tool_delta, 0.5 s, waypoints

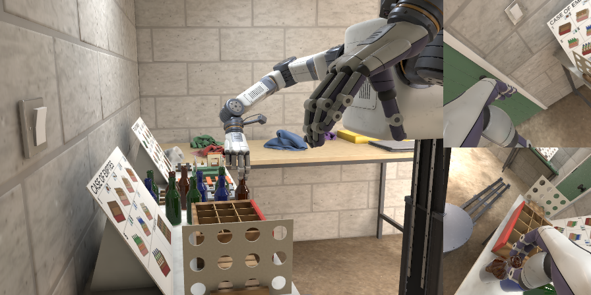R 60 320 1202, 0 100 -2, 12 -2 -99, 15, tips 15 32 124, 24 63 125, 5 62 125, -10 40 61, -21 40 55. L 171 78 491, 0 100 0, 99 0 13, 96, tips 15 12 123, 21 -106 124, 4 -106 125, -13 -107 122, -28 -104 102. Base. Camera 467, 0 19 98, 100 2 0

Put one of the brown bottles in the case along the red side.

R497539402500500500485t503525490i498486495m500487494r500501496l500501496 L500500500 B500500500
